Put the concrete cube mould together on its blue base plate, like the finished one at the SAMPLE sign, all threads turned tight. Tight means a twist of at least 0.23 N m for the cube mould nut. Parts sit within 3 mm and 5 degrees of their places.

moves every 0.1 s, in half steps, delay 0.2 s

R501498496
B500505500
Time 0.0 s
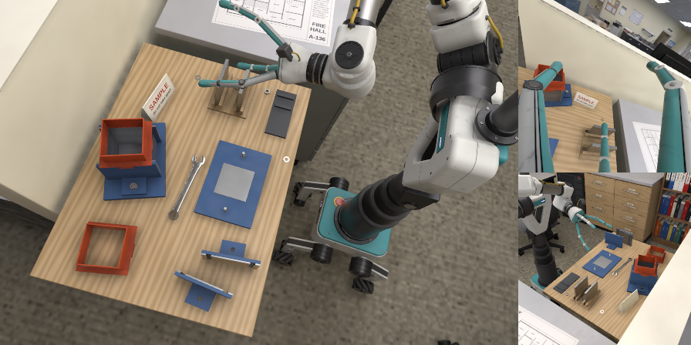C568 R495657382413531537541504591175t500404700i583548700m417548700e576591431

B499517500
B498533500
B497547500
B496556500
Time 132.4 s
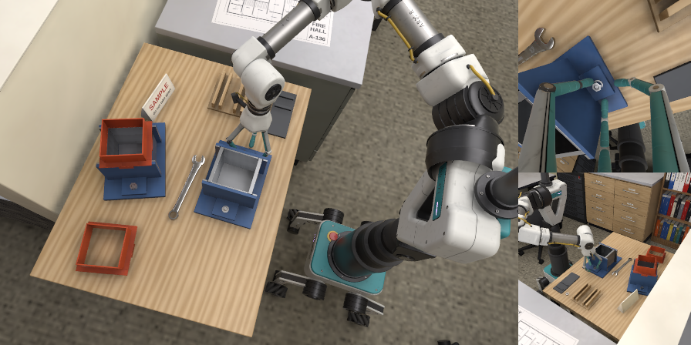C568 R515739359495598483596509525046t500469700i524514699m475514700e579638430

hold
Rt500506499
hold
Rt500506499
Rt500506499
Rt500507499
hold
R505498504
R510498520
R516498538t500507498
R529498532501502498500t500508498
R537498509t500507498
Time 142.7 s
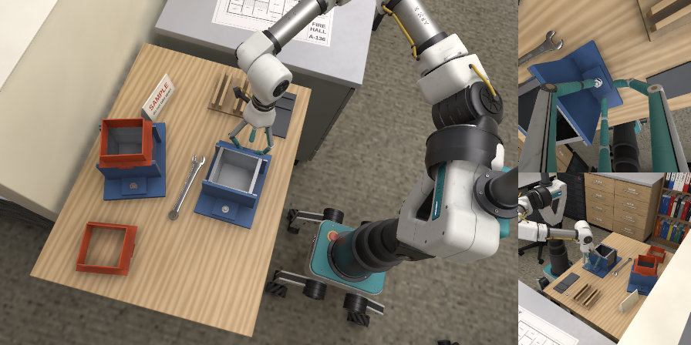C568 R516733362490599489594513533039t500472700i521513699m479512700e582634431

R519484537524460515500t500511497i490493496m511494496
R519486541526458511500t500502500i499499500m501499500
R520488544524458509500t500504501
R520488545523456506500t500501501
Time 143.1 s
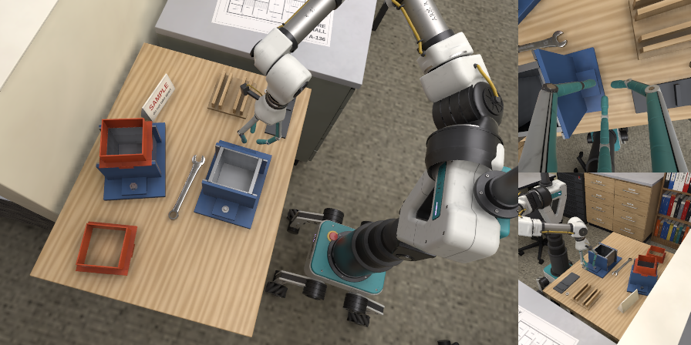C568 R518730368479598499582518554029t500475699i517510698m484509699e587630433

R520490545521456501500t500502500i498499500m501499500
R520490545520456499500t500512495i484491494m516491494
R519492547518456496500t500501500i501501500m499501500
R518492549517456495500i505503502e551502516
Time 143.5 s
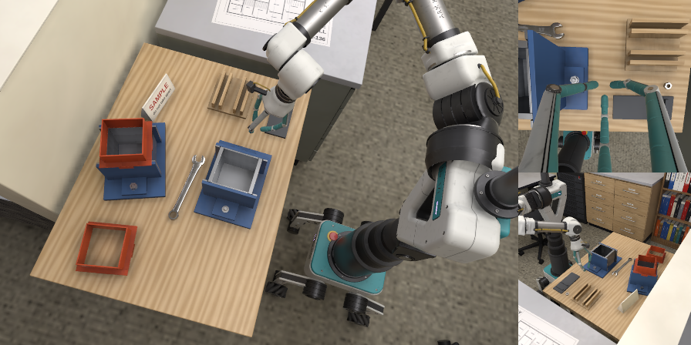C568 R521728377474596506565513575026t500479699i516509699m484509699e594629436

R518492549517454493500
R517494547517454493500
R517494547517454493500
R519496547517456495500e556536520
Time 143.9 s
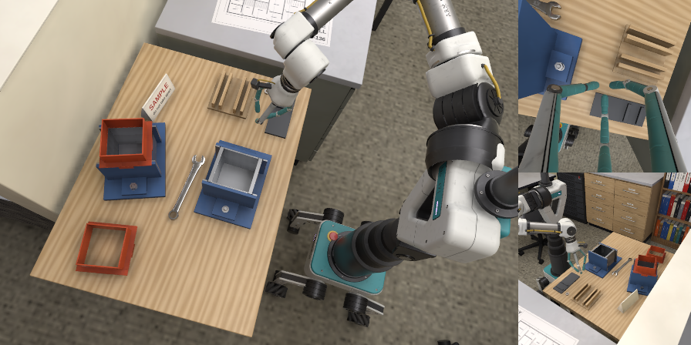C568 R524727385474596509543503590025t500481699i516509699m484509699e602629438

R520496550517456495500
R520498550517456493500
R518496549517454493500
R519496547517454493500
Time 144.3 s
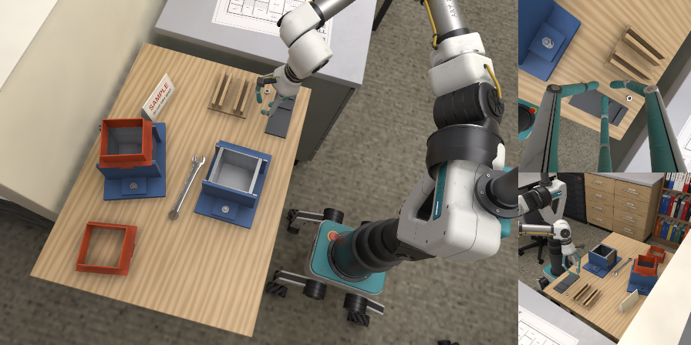C568 R527726395475596512514492599026t500481699i517509700m483510699e612634442

R519498547517454493500
R519498547519456494500
R518500549519456494500e550530509
R517500547521458495500
